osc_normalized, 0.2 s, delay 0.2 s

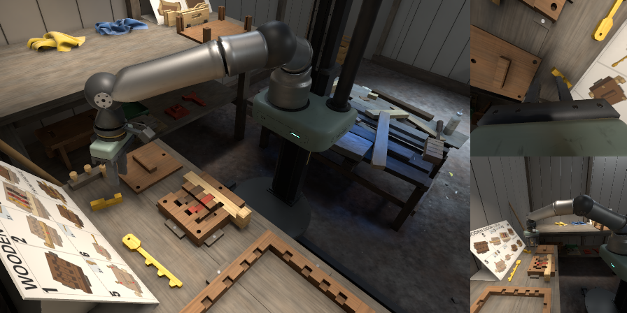R 690 -44 74, 8 0 -100, 84 53 7, 32. Base. Camera 911 508 622, -58 -49 -66, -68 73 6

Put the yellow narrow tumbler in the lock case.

[0.065, 0.016, -0.024, -0.014, 0.047, 0.386, 0.42, 0.000, 0.000, 0.000]
